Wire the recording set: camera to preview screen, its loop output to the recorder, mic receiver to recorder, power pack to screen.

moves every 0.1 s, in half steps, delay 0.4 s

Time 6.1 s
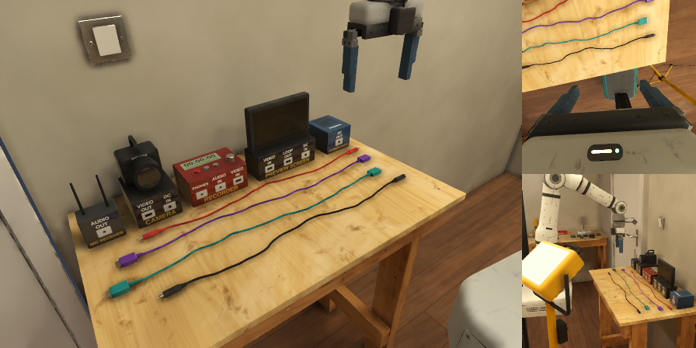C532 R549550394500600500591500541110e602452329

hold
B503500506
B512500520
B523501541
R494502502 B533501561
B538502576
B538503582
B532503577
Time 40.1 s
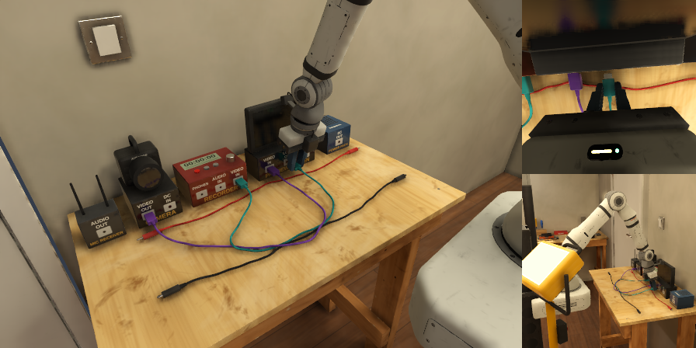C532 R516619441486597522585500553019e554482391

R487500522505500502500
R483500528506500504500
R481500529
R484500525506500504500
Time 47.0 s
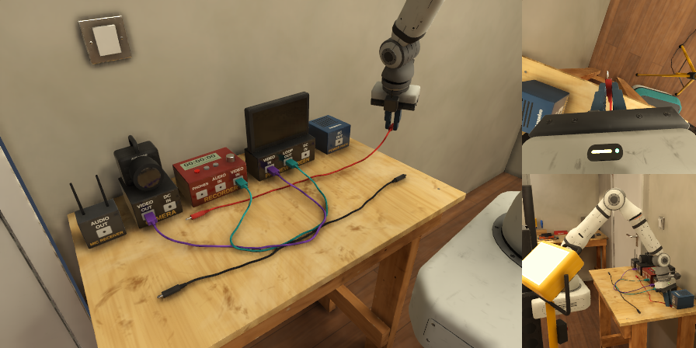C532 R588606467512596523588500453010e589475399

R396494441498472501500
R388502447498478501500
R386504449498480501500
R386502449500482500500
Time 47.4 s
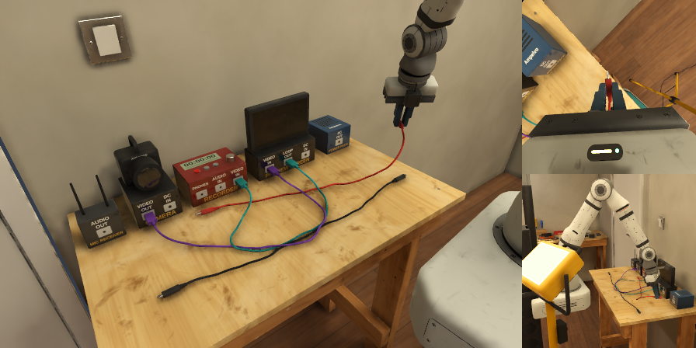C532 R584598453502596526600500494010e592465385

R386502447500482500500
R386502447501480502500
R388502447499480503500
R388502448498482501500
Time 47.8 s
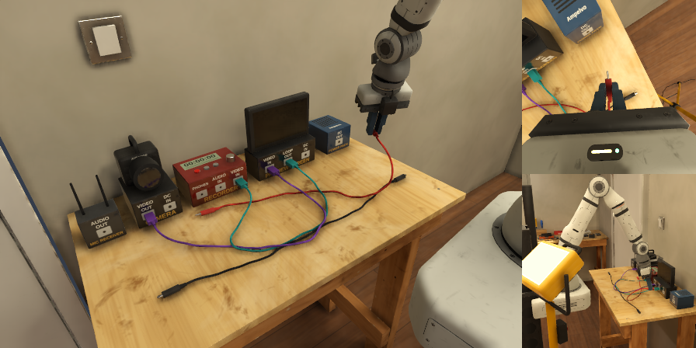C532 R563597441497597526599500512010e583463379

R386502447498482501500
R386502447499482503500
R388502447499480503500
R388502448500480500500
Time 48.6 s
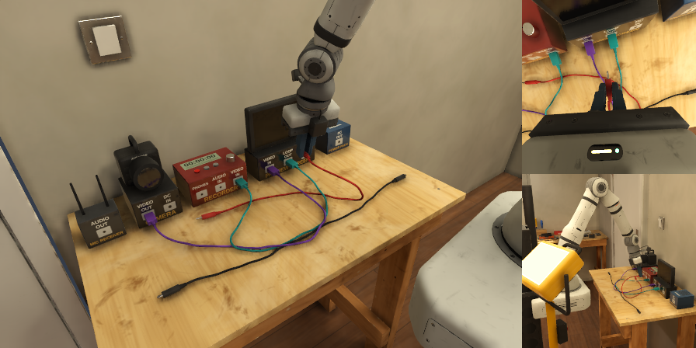C532 R517598419490597524592500538010e562465369

R408566494500492500500
R424576508500496500500
R440572512
R461552517
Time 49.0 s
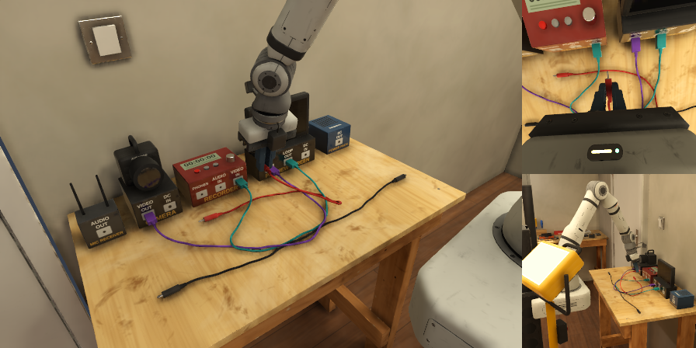C532 R494600409488597523587499550010e550470365

R477532517
R490514512
hold
R501500502
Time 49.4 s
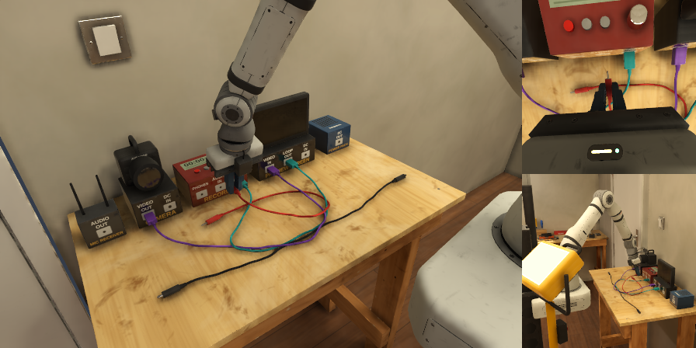C532 R478614409487597522585499553010e535483369

hold
hold
hold
R498498505
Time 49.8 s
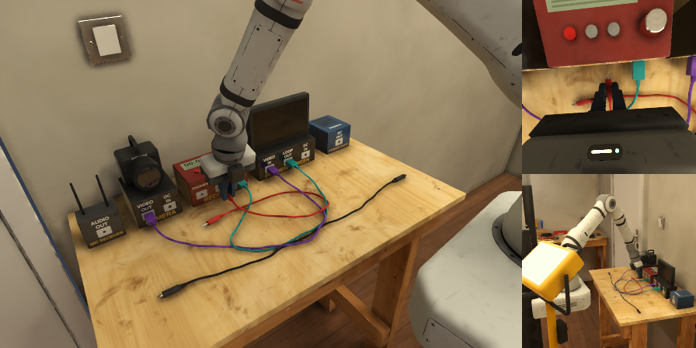C532 R474619411486597522585500553010e532488371

R496500512
R495500515
R495500515
R492498514
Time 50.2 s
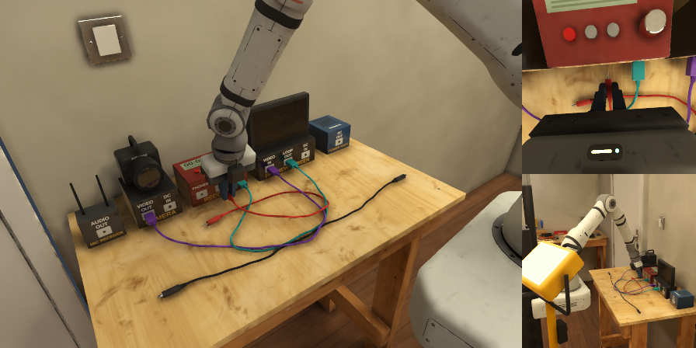C532 R474619411486597522585500553010e532488372

R492500514
R490500514501500502500
R491500516
R489500517503500501500
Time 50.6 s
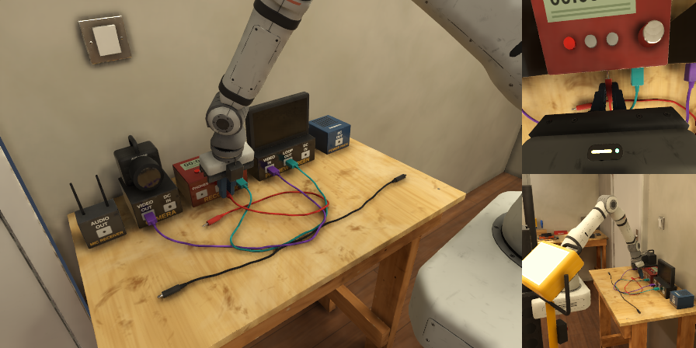C532 R473619414486597522585500553010e531489373

R488500519505500502500
R488500519
R487500522506500504500
R486500525
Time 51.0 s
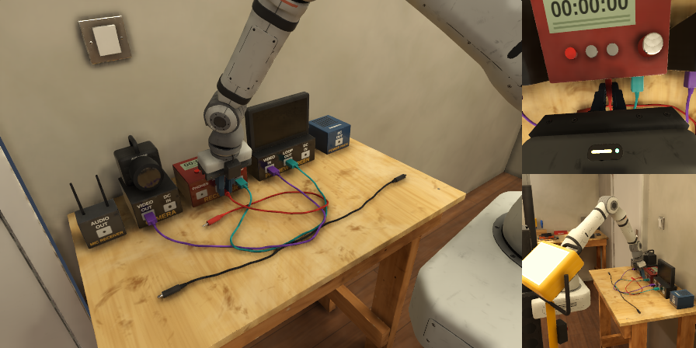C532 R472619416486597522585500553010e531490374

hold
R489500517503500503500
R495500508501500502500
R499500503
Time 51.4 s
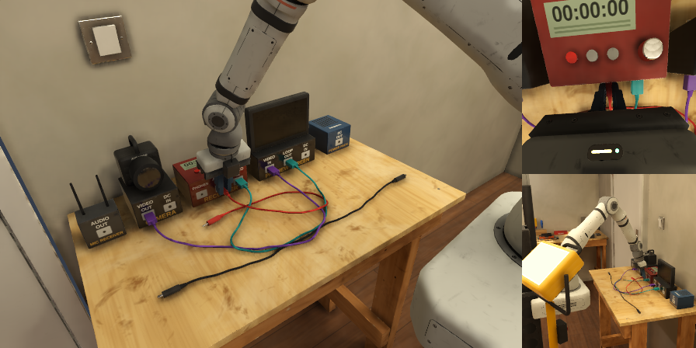C532 R471619417486597522585500553010e530491375

R501500497
R503498497500500500500
hold
hold
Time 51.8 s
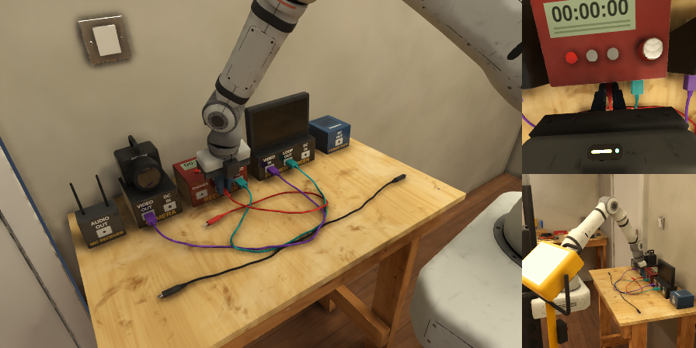C532 R471619417487597522585500553010e531491374

R501500497500500500515
hold
hold
hold
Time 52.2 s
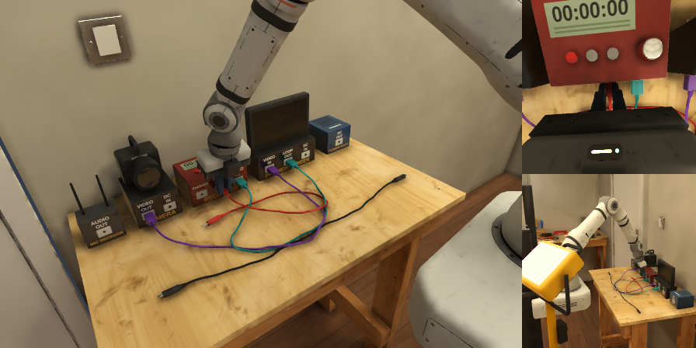C532 R471619417486597522585500553010e531490374

hold
hold
hold
R501498497
R501496497500498500500
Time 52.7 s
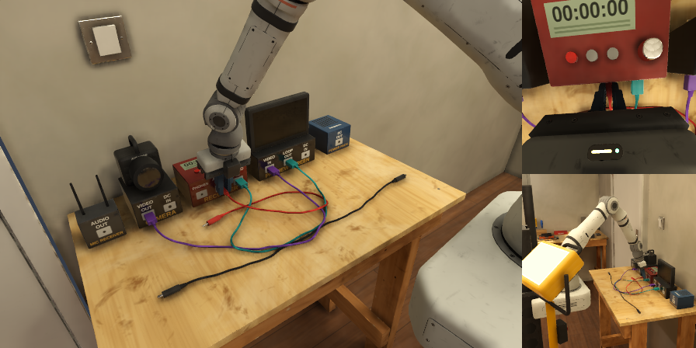C532 R471619417486596522585500553010e531490374

R503484492500492500500
R503470486500482500500
R500470478500462500500
R498480473500446500500
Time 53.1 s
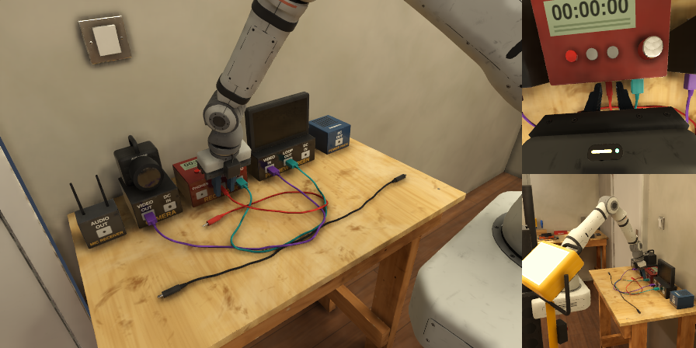C532 R472619417486597522585500553025e531490374

R496490474500436500500
R496494474500432500500
R496496472500430500500
R496498472500430500500
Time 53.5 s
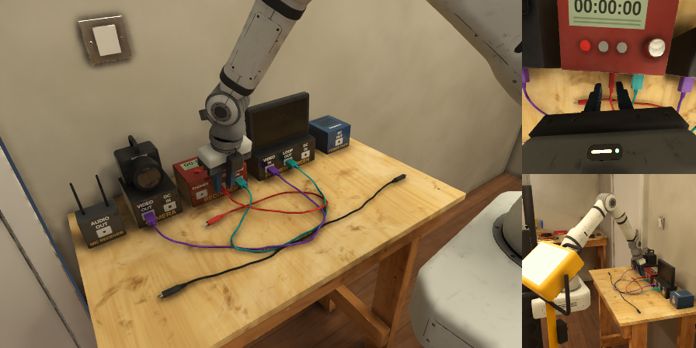C532 R472614413482597519573500568025e533486372

R494500472500430500500
R494502474500430500500
R493504475500430500500
R493506475500430500500
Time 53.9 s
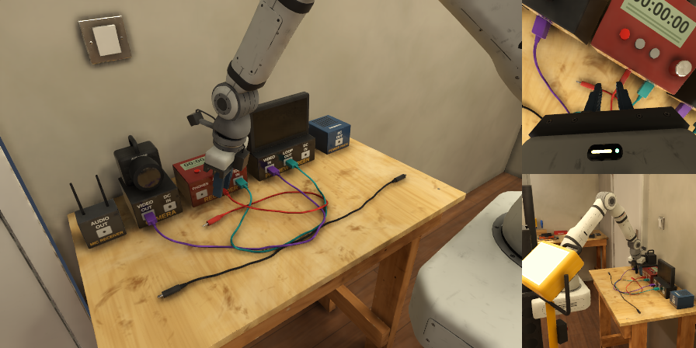C532 R471613408475597509534500594025e536484372

R493508475500432500500
R491508478502434499500
R493508481502442499500
R494508485500452500500
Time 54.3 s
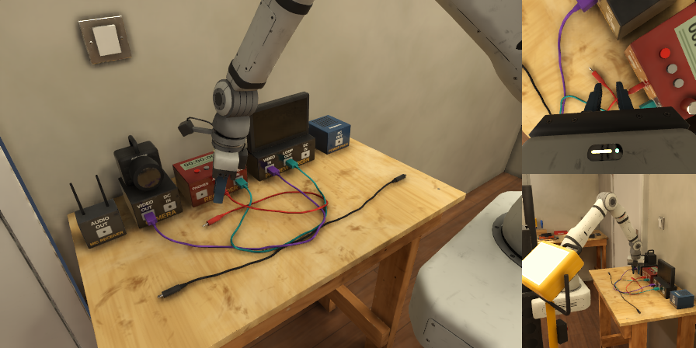C532 R470613402474597496485500599025e536485373

R496506491500466500500
R498504494500480500500
R499500496500490500500
hold
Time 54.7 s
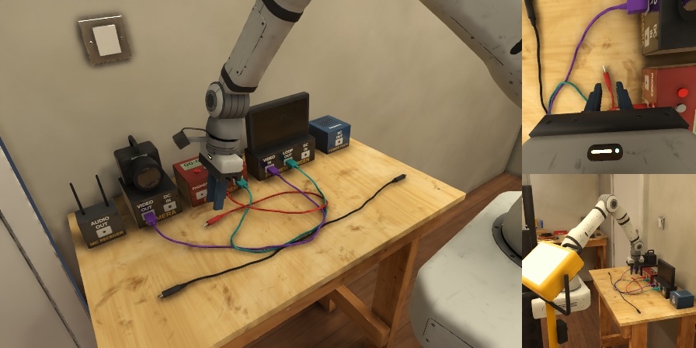C532 R468615398479597486444500583025e533488374

hold
hold
R497522499500502500495
R495542498
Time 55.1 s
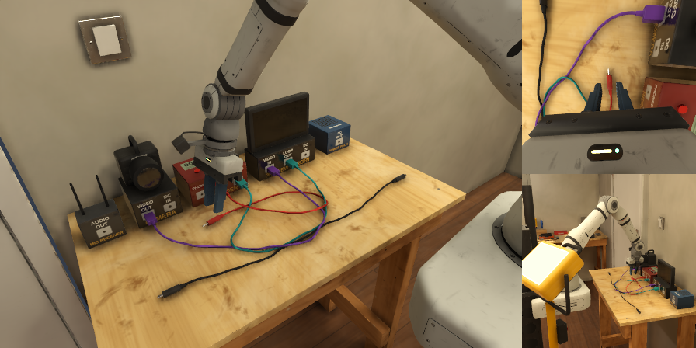C532 R468616397481597483434500575025e532489375

R495548498498502501500
R497536499
R502518499
R500506500500500500480
hold
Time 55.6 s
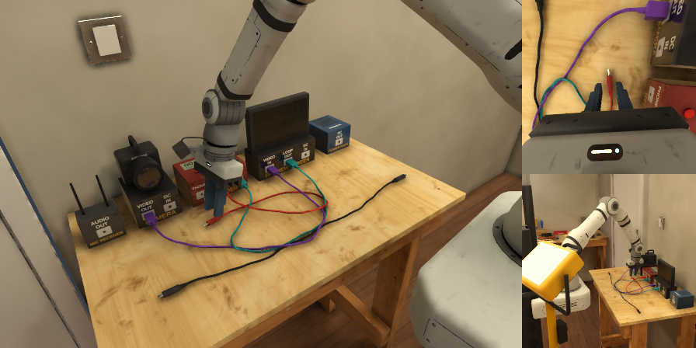C532 R467620396481597483434500575020e530492376

hold
hold
R500496500
R495476498500506500500
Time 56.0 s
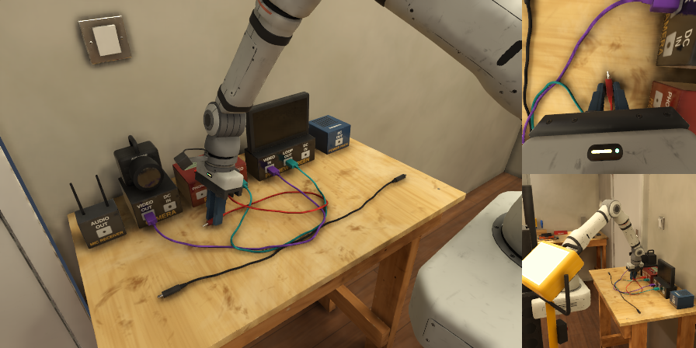C532 R467625396480596483435500576011e528495377

R487456494500516500500
R472446487500534500500
R456450480500550500500
R439460476500562500500
R431470471500568500500
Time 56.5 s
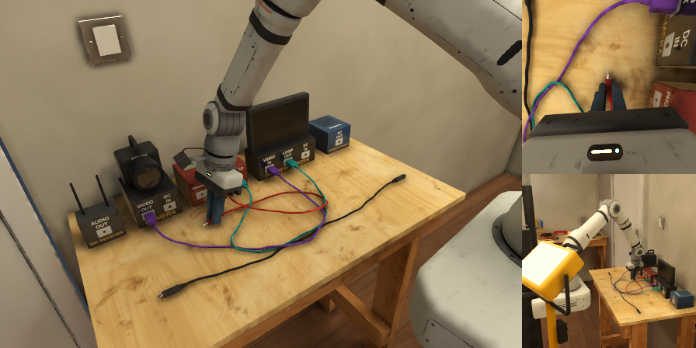C532 R467623396480596483436501576010e529494376

R427484466500570500500
R424494463500572500500
R423498461500572500500
R423498461501572502500
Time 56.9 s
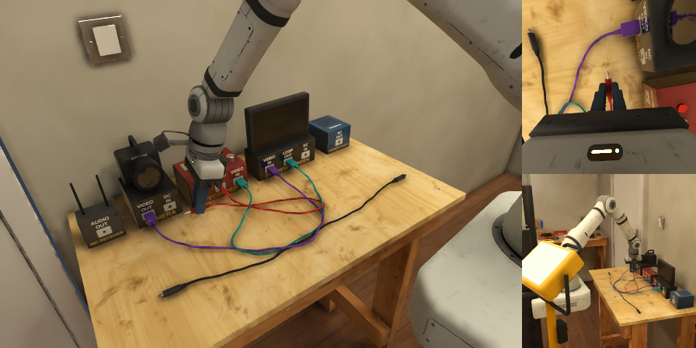C532 R458613393476597490463500593010e529489370

R426500462501572502500
R427502461500572500500
R428506463498572501500
R432514468499570503500
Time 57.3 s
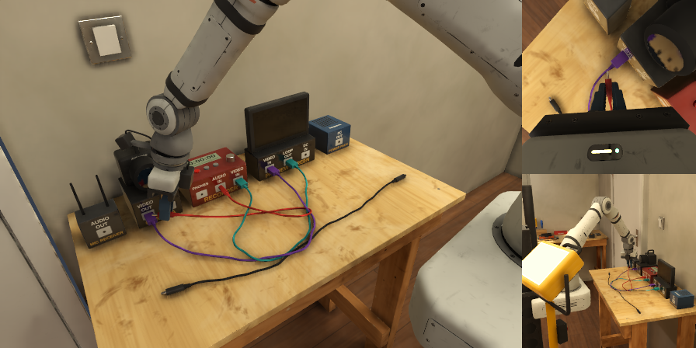C532 R443611385475597503512500599010e523492361

R444524476501560502500
R456530485500550500500
R469528497500534500500
R479522508499518503500
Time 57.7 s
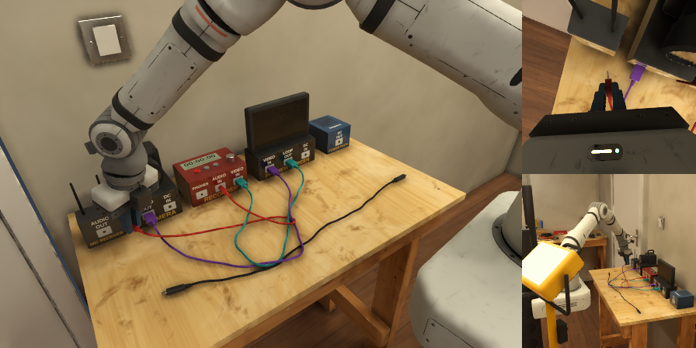C532 R428612377479597515559500581010e514502352

R490512508
R495502504
R500500500500500500500
hold
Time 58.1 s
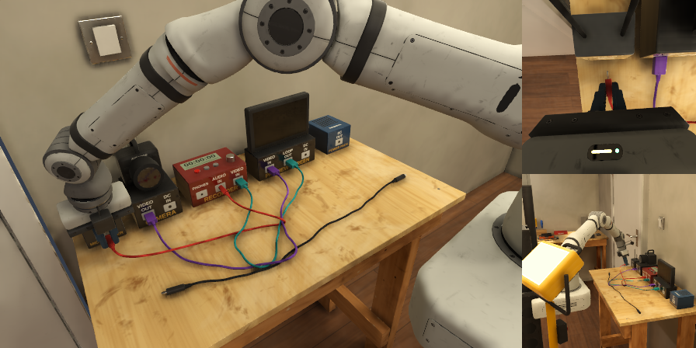C532 R418617374486597522583499555010e507516348

R500500500
R498498505500502500500
R495498510
R493500515
R493500515
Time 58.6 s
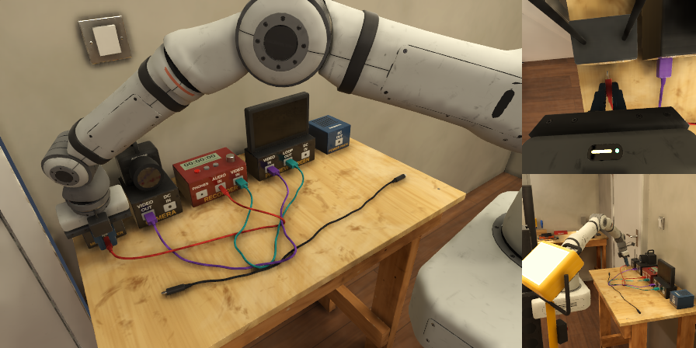C532 R416619375486597522585501553010e506519349

R492500514
R492498514
R490500514
R491500516503502501500
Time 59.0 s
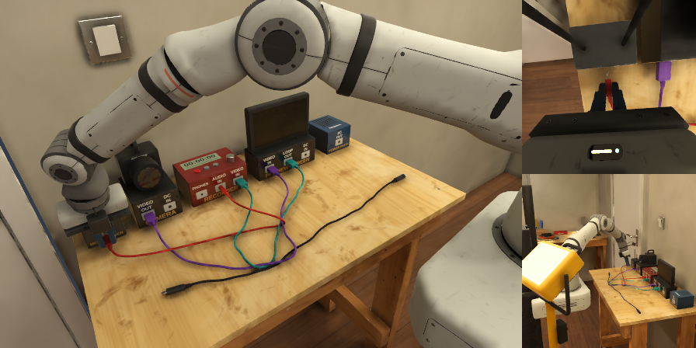C532 R416619377486597522585501552010e506520350

R490500519
R489500521505500502500
R487500527
R484500530506500504500
